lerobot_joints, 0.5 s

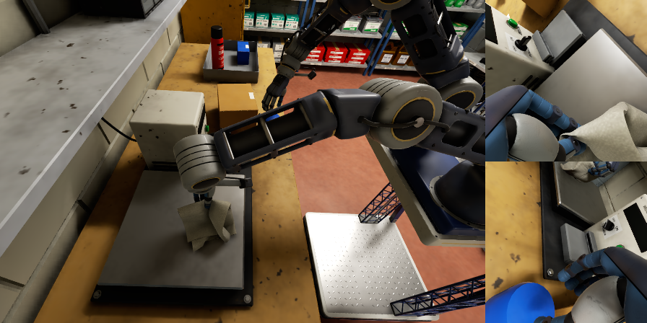R joints 3 43 -35 109 -102 -61 43, 661 -264 137, 0 0 -100, 64 77 0, 45, tips 12 10 105, 18 68 106, 3 68 105, -10 69 102. L joints -2 67 -24 44 -134 -71 81, 863 160 138, -3 27 -96, -24 93 27, 0, tips 11 -31 103, 18 -40 105, 3 -38 105, -11 -39 102. Torso joints 669. Camera 794 441 618, -3 -66 -75, -100 -2 5
{"right_j1.pos": 2.6, "right_j2.pos": 42.8, "right_j3.pos": -34.6, "right_j4.pos": 109.1, "right_j5.pos": -102.4, "right_j6.pos": -61.0, "right_j7.pos": 43.2, "right_grip.pos": 55, "right_thumb_x.pos": 12.4, "right_thumb_y.pos": 10.4, "right_thumb_z.pos": 104.8, "right_index_x.pos": 17.5, "right_index_y.pos": 67.5, "right_index_z.pos": 105.7, "right_middle_x.pos": 3.5, "right_middle_y.pos": 67.5, "right_middle_z.pos": 105.4, "right_ring_x.pos": -10.4, "right_ring_y.pos": 68.9, "right_ring_z.pos": 102.2, "left_j1.pos": -1.5, "left_j2.pos": 67.3, "left_j3.pos": -23.5, "left_j4.pos": 44.2, "left_j5.pos": -134.5, "left_j6.pos": -71.4, "left_j7.pos": 80.6, "left_grip.pos": 0, "left_thumb_x.pos": 11.3, "left_thumb_y.pos": -30.6, "left_thumb_z.pos": 102.7, "left_index_x.pos": 18.0, "left_index_y.pos": -39.6, "left_index_z.pos": 104.6, "left_middle_x.pos": 3.1, "left_middle_y.pos": -38.2, "left_middle_z.pos": 105.5, "left_ring_x.pos": -10.8, "left_ring_y.pos": -38.6, "left_ring_z.pos": 101.7, "t1.pos": 669.2}

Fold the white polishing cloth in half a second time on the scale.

{"right_j1.pos": 2.6, "right_j2.pos": 42.8, "right_j3.pos": -34.6, "right_j4.pos": 109.1, "right_j5.pos": -102.4, "right_j6.pos": -61.0, "right_j7.pos": 43.2, "right_grip.pos": 49, "right_thumb_x.pos": 12.5, "right_thumb_y.pos": 12.9, "right_thumb_z.pos": 104.5, "right_index_x.pos": 17.5, "right_index_y.pos": 65.2, "right_index_z.pos": 105.4, "right_middle_x.pos": 3.4, "right_middle_y.pos": 64.9, "right_middle_z.pos": 104.8, "right_ring_x.pos": -10.4, "right_ring_y.pos": 66.2, "right_ring_z.pos": 102.2, "left_j1.pos": 5.2, "left_j2.pos": 60.8, "left_j3.pos": -20.9, "left_j4.pos": 50.7, "left_j5.pos": -125.2, "left_j6.pos": -70.0, "left_j7.pos": 84.3, "left_grip.pos": 0, "left_thumb_x.pos": 18.8, "left_thumb_y.pos": -64.9, "left_thumb_z.pos": 81.4, "left_index_x.pos": 14.1, "left_index_y.pos": -15.9, "left_index_z.pos": 89.7, "left_middle_x.pos": 4.9, "left_middle_y.pos": -25.4, "left_middle_z.pos": 97.8, "left_ring_x.pos": -10.7, "left_ring_y.pos": -39.3, "left_ring_z.pos": 101.7, "t1.pos": 669.2}
